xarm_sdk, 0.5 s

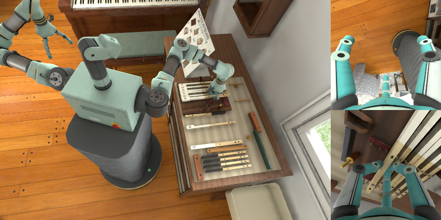R 394 -504 71, -3 -2 -100, 92 39 -4, 6, tips 0 -15 146, 5 7 144, -5 7 143. L 289 454 300, 0 0 -100, 64 -77 0, 142, tips 0 82 147, 71 -41 147, -71 -41 147. Base. Camera -339 -325 1082, 47 8 -88, 27 -96 5
right.set_servo_cartesian([393.6, -503.8, 71.2, -178.0, 0.1, 113.3])
right.set_gripper_position(34)
right.move_thumb(0.0, -14.9, 145.9)
right.move_index(5.4, 7.1, 143.7)
right.move_middle(-4.9, 7.2, 143.2)
left.set_servo_cartesian([289.3, 454.2, 299.9, 179.9, 0.3, 40.1])
left.set_gripper_position(850)
left.move_thumb(0.0, 82.0, 146.6)
left.move_index(71.1, -41.0, 146.5)
left.move_middle(-71.1, -41.0, 146.5)
base.move(0.0, 0.0, 0.0)

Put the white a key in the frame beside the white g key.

right.set_servo_cartesian([393.9, -504.0, 71.4, -178.0, 0.1, 112.9])
right.set_gripper_position(7)
right.move_thumb(0.0, -16.0, 146.0)
right.move_index(6.5, 7.1, 143.8)
right.move_middle(-6.0, 7.3, 143.2)
left.set_servo_cartesian([289.3, 454.1, 299.9, 180.0, 0.2, 40.1])
